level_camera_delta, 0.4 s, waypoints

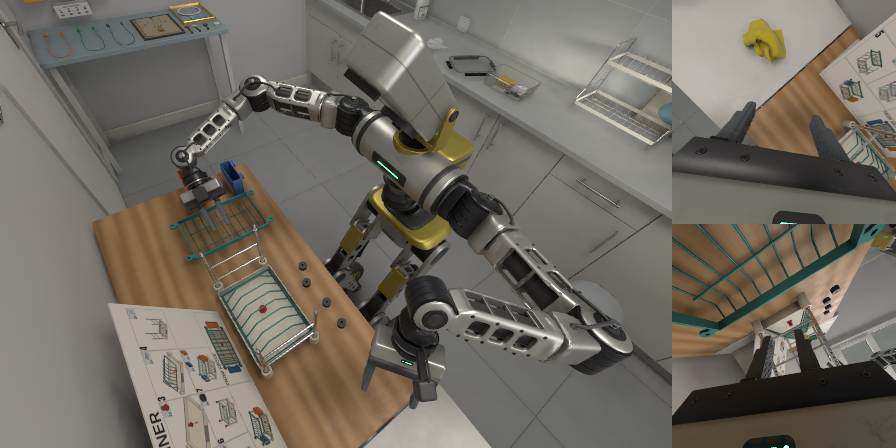R -287 741 545, 49 60 -64, 87 -24 44, 30. L 135 600 95, -13 91 -40, -95 0 31, 76. Base. Camera 852, 5 79 60, 100 -7 0

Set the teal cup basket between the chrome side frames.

R484507532498462548500 L499500500 B500500500
